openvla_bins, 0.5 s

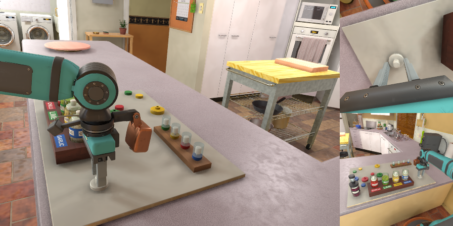R -170 149 596, -9 91 40, -48 -39 79, 38. Camera 432, 9 -91 -40

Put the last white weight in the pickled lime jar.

128 122 126 128 128 128 0
